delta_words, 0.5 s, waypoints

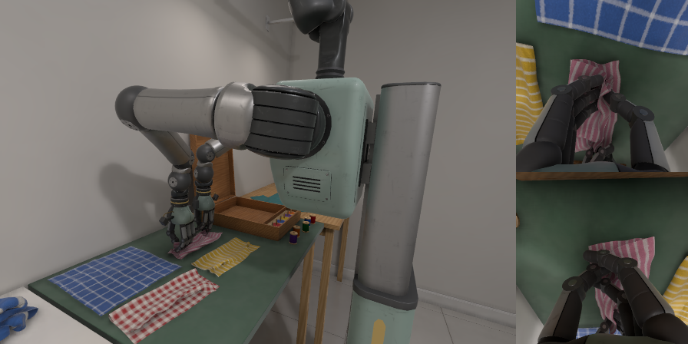R -208 412 986, -1 100 0, 92 1 -39, 0, tips 0 7 141, 23 -16 138, 0 18 152, -23 -16 138. L -255 414 836, 1 100 0, -92 0 39, 1, tips 0 10 144, 23 -7 146, 0 -8 146, -23 -6 146. Base. Camera 437, 1 16 99, 100 -5 0

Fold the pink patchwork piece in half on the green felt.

R up 1 open 43t500461503i500543509m500511494r500542508 L up 1 open 39t500520501i500479501m500481500r500479501
